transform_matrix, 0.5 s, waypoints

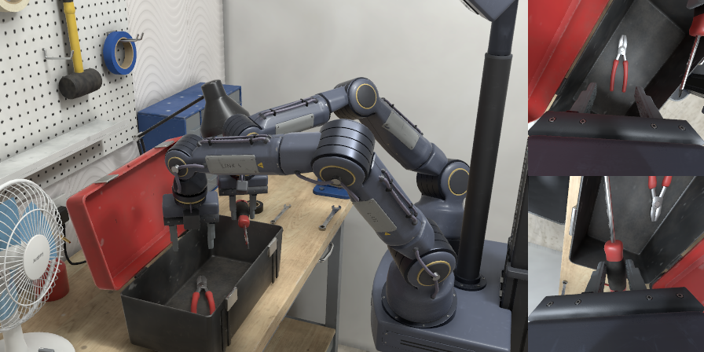R 486 134 173, 11 -21 -97, 88 48 0, 32. L 520 316 180, 12 -21 -97, -87 -50 0, 63. Camera -38 1277 789, 35 -85 -38, -93 -38 -1
right matrix: -0.464 0.879 0.110 0.486 0.853 0.477 -0.211 0.134 -0.238 -0.004 -0.971 0.173; gripper: 0.032
left matrix: 0.482 -0.868 0.120 0.520 -0.842 -0.497 -0.210 0.316 0.242 0.000 -0.970 0.180; gripper: 0.063

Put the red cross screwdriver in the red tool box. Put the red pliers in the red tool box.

right matrix: -0.468 0.876 0.119 0.516 0.851 0.483 -0.208 0.162 -0.239 0.004 -0.971 0.102; gripper: 0.000
left matrix: 0.489 -0.863 0.125 0.494 -0.836 -0.505 -0.213 0.437 0.247 -0.001 -0.969 0.201
